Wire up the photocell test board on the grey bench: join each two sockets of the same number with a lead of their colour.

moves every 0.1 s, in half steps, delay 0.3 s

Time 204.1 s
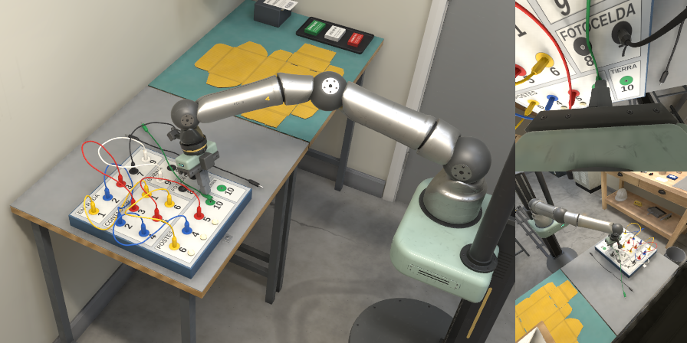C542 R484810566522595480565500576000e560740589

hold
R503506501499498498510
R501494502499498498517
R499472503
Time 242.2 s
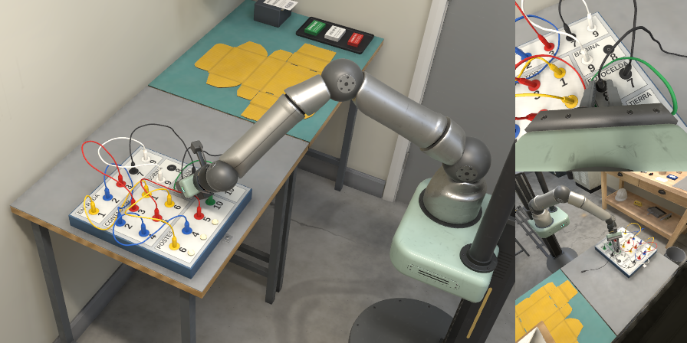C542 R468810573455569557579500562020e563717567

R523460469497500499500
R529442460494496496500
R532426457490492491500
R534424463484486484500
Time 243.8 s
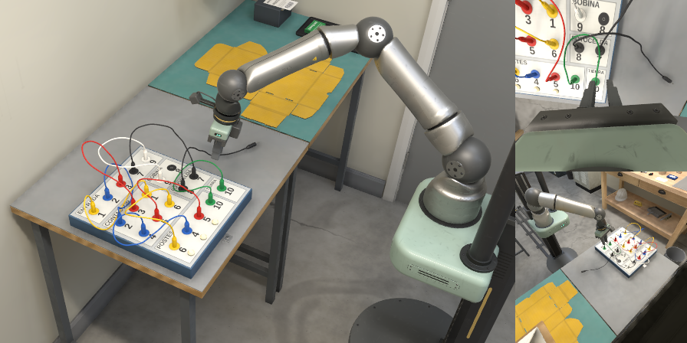C542 R491790584486599503521500598020e584709602

R544512609512436466500
R540516598517442464500
R537526582520450466500
R526530557517466475500
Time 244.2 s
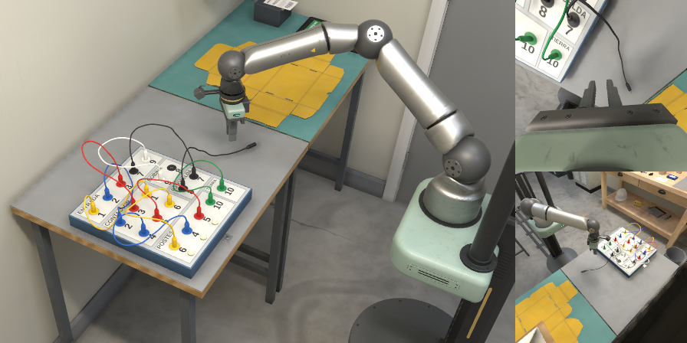C542 R501792607504600502471499596020e587717613

R516526528510482486500
R508518510506492494500
R503512503
hold
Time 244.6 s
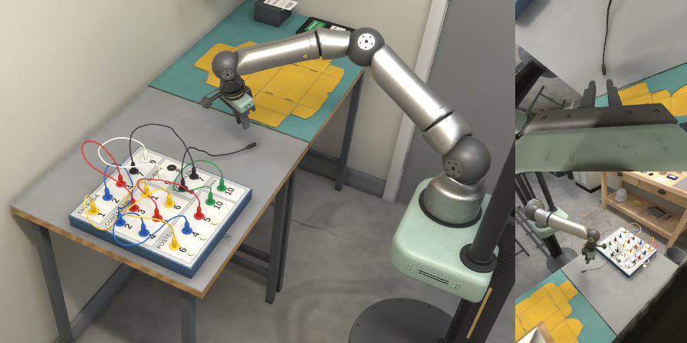C542 R509797625524595519439500579020e583722613

R500500500500500500500
hold
hold
hold
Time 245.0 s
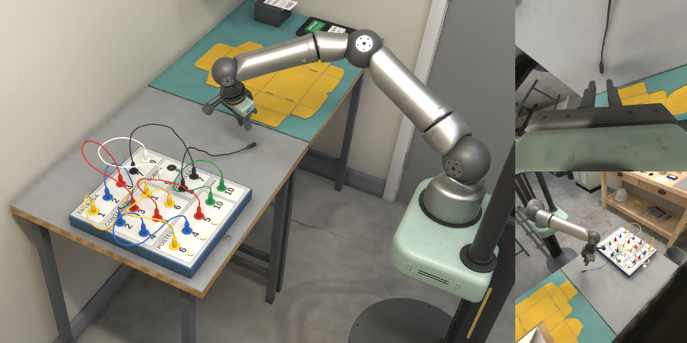C542 R510800626526594522436500577020e583723613

R503512503504500494500
R506524506511502488500
R510544511518504479500
R516558516522504473500
R516564516522502471500
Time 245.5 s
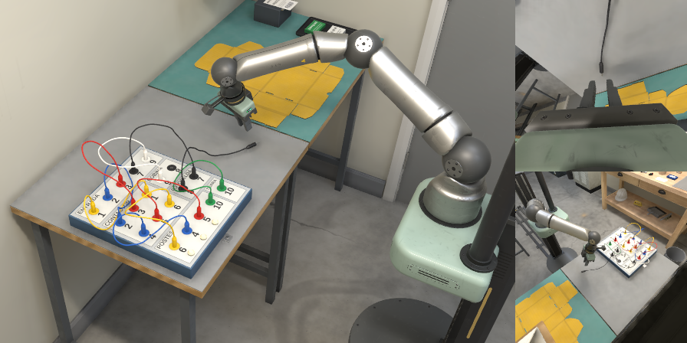C542 R510801627528593523436500577020e582724613

R515558514519502476500
R512548511514502485500
R511538509
R508524506
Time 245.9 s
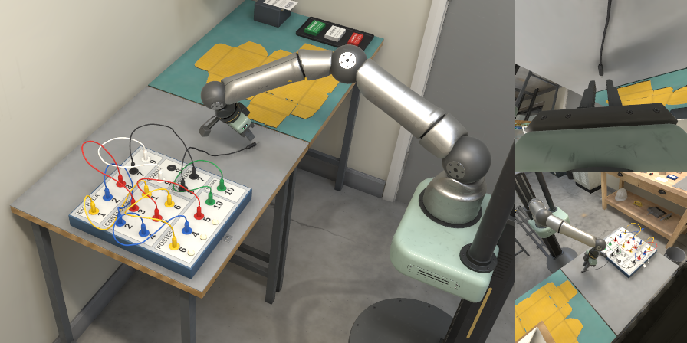C542 R513812630545582535438501578020e573734608

R503514503500500500500
hold
R501504502500500500480
hold
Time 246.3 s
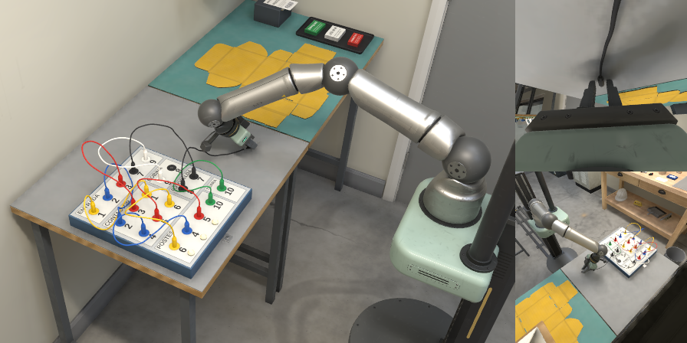C542 R516821632551577539439500579020e569740606

hold
hold
hold
hold
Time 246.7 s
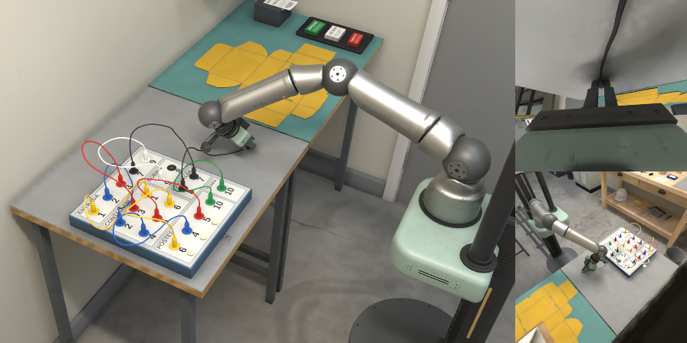C542 R516822632551577539439500579010e569741606

R499488496499502503500
R494472494497502503500
R485448486494506508500
R473430478490514514500
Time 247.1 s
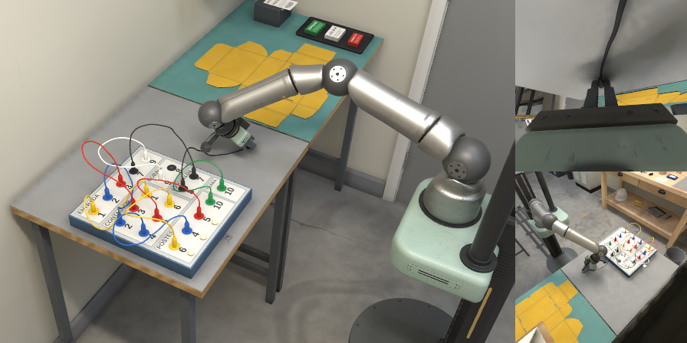C542 R516822632551577539439500579010e569741606

R458420466486524522500
R446420455483532529500
R437420448483536536500
R430422446483540538500
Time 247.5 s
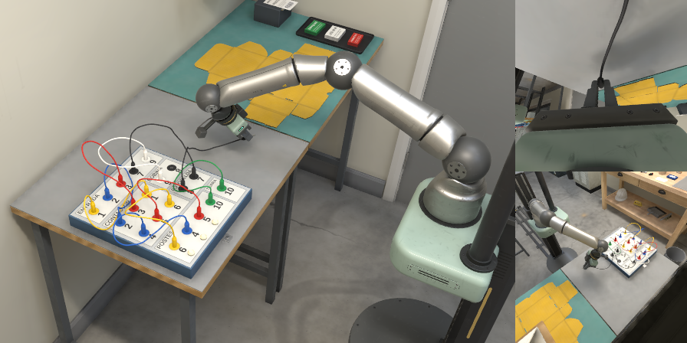C542 R511809628547583531446500584010e571736606

R421436443487540541500
R413450444490538544500
R402466443491536548500
R393482442494534551500
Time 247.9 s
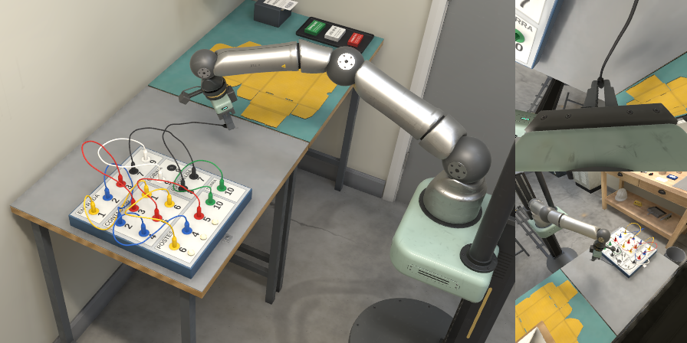C542 R497792616528596509472499596010e571730603

R389488441499534551500
R390488445503534550500
R408494456504528547500
R431506467507522544500
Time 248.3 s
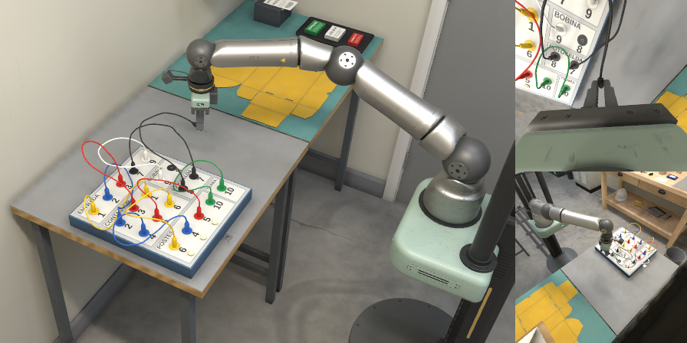C542 R475785604493600501499499600010e569728599

R465522485508514542500
R489538493507504538500e539466533
R506546498506500536500e540466529
R510550499508500535500e530462507
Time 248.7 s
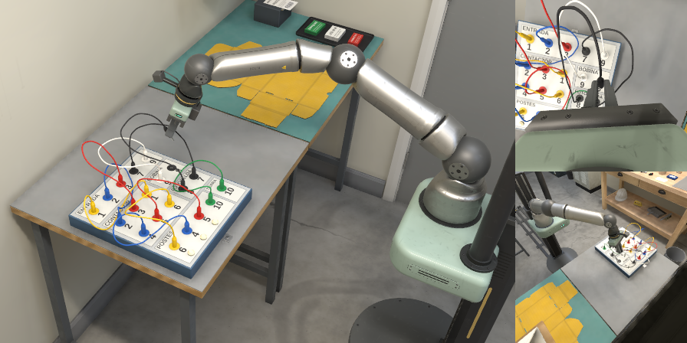C542 R457785595461592508520499598010e569724596

R509544497507500532500
R508536499505500526500
R506526500505502521500
R506522498503502516500
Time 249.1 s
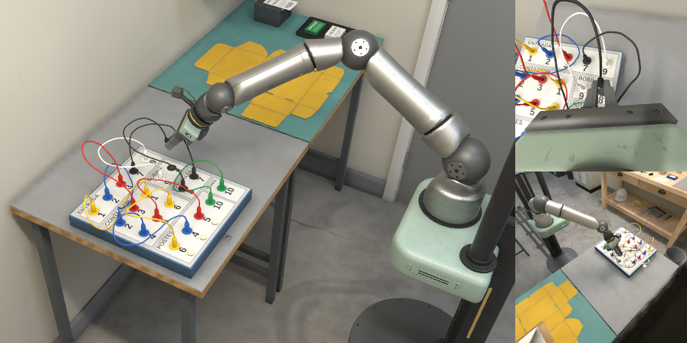C542 R458794594438577514521499598010e577716600

R506524498502500512500
R504526501501500508500e496514514
R500522500e494516513
R499524498501500502500e493518511
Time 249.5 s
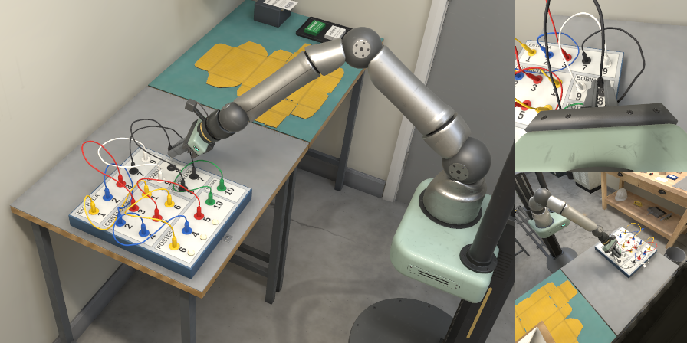C542 R459800594427567516521499598010e577711593

R500524500
R500520500
R500514500
R500508500
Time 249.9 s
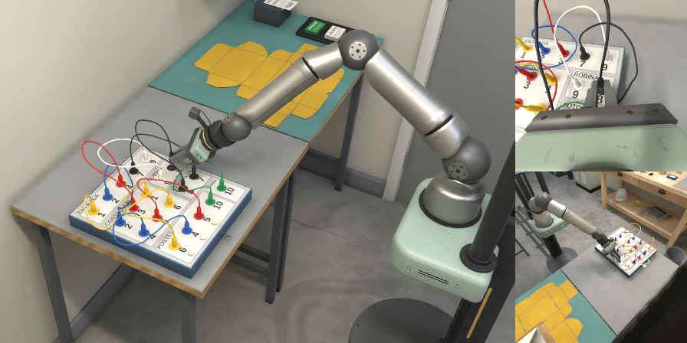C542 R459805594426565517521500598010e575714596

R500506500
hold
hold
hold
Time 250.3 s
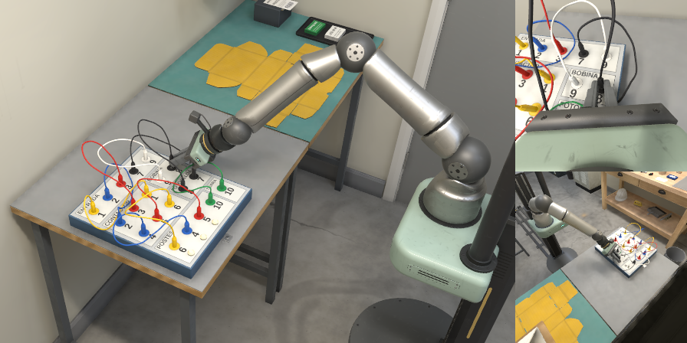C542 R459808594425564517522499598010e575717598

R504514499499500498500
R504524499499500496500
R504530499
R506530498
hold
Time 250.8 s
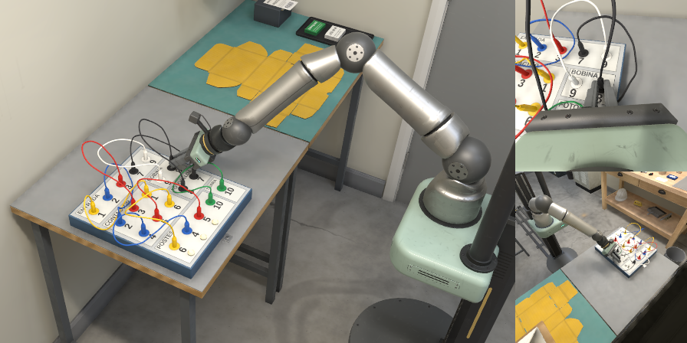C542 R459809594425564517521499598010e575717598

R504528499498500494500
hold
hold
hold
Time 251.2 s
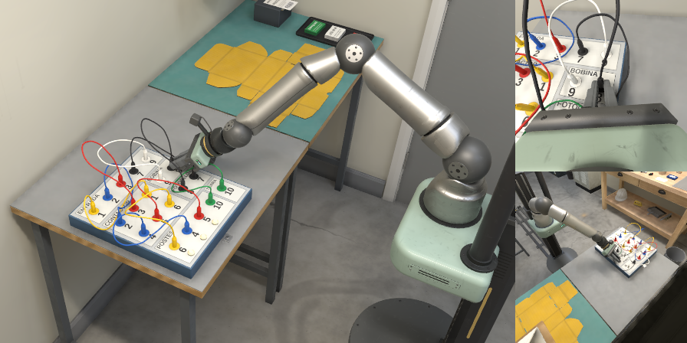C542 R459810594424563517521500598010e574719600

hold
hold
R506528498
R506530498498500494500
R506532498
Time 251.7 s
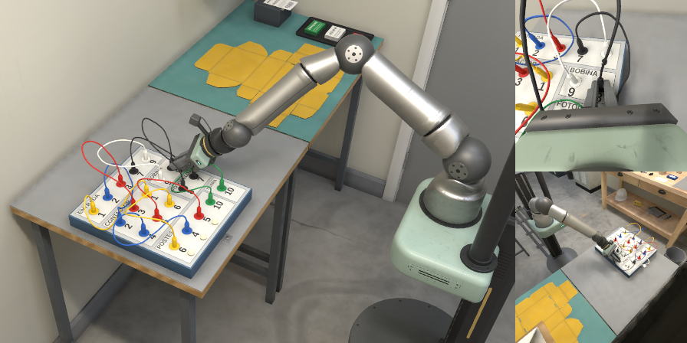C542 R459811594425564516521500598010e574719599

hold
hold
R504514499501500496500
R500500500501500497500
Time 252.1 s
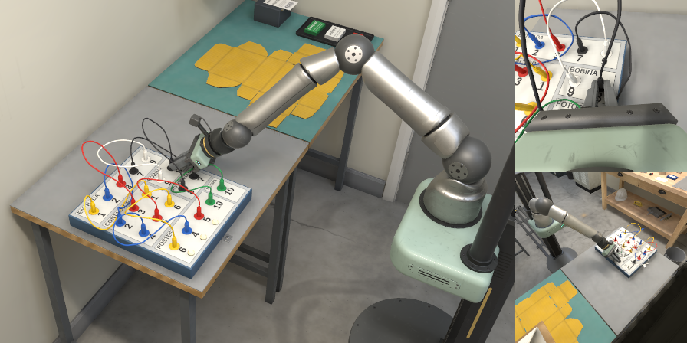C542 R459811594425564516521501598010e574720600

R500498500
hold
hold
hold
hold
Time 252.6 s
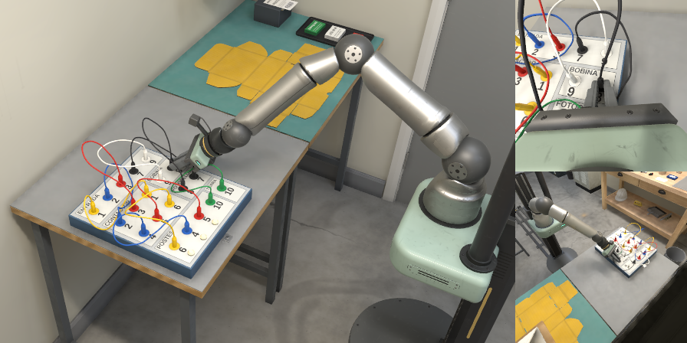C542 R459811594425565516521500598010e574719599

R501498502501502502510
hold
hold
hold
R503496497
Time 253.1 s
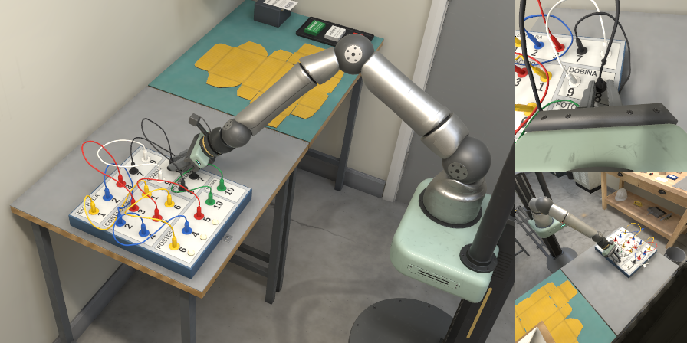C542 R459811595425564517522500598020e574719599

R511490496
R525476493
R542460492
R552440490
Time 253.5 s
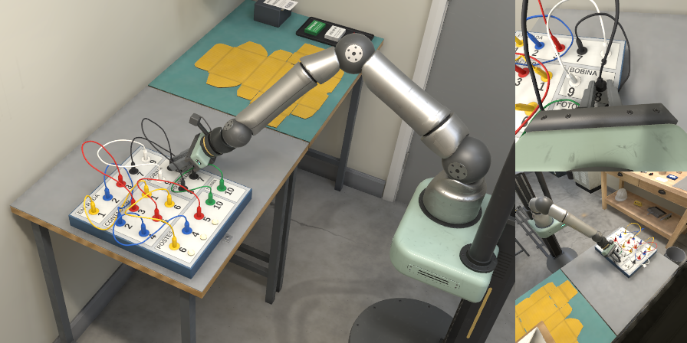C542 R459811594425564517522500598020e574719599

R557422489
R559414480501498502508
R561416468
R563424450501500502520
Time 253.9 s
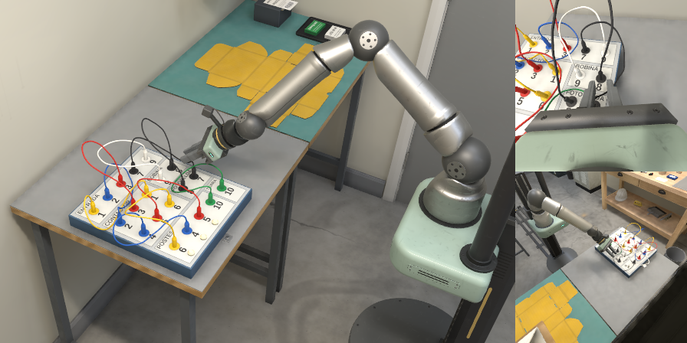C542 R469800592425564517522500598020e582709599

R566432433501500504500
R567440424501498504519
R568442421501498504500
R567442418500498506519
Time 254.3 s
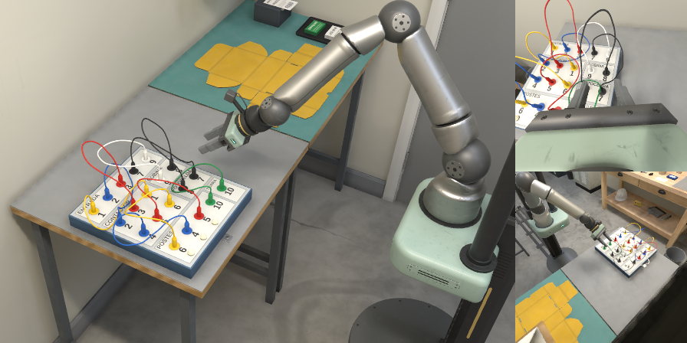C542 R483782583423562517521500598048e596692593

R565442418
R564444423501498504519
R563446421502498506500
R552456437499500504505
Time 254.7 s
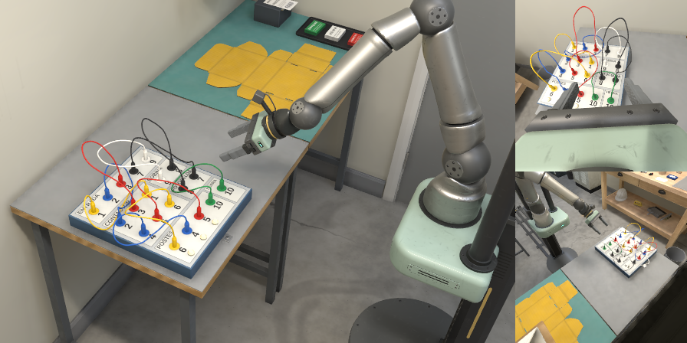C542 R498769566421559516520500598086e609679581

R534472458
R516486480500498500500
R507494489
R503496497500500500500
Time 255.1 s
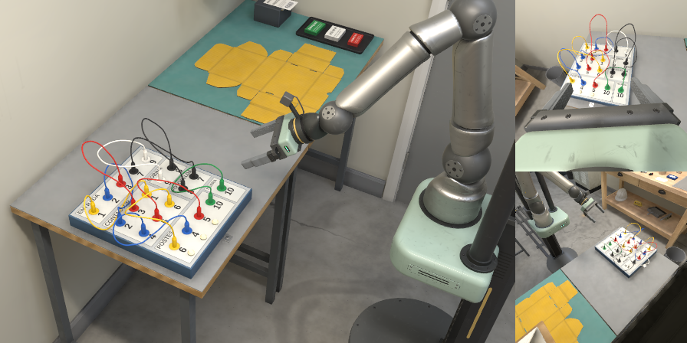C542 R510758551419556516519500598110e625670562

hold
R500500500
hold
hold
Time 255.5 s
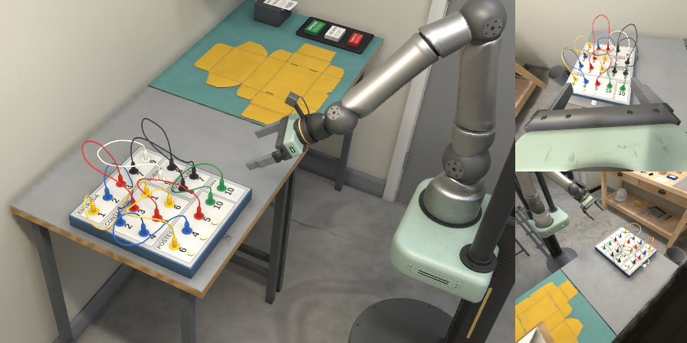C542 R512757549419556515519500598110e629669558

hold
hold
hold
hold
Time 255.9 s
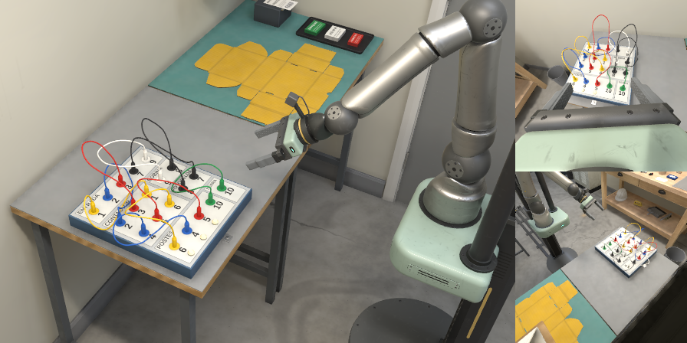C542 R512757549419556515519500598110e629669558

hold
hold
hold
hold
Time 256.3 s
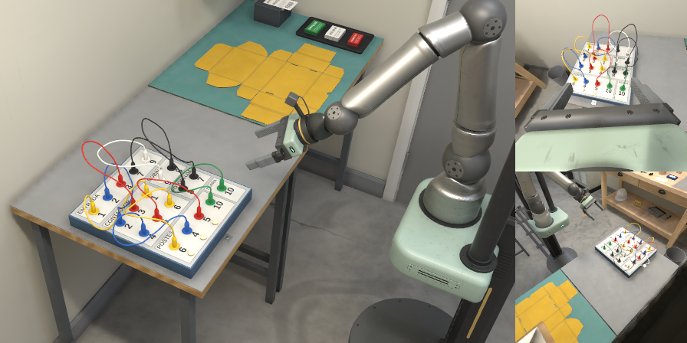C542 R512757549419556515519500598110e629669558

done
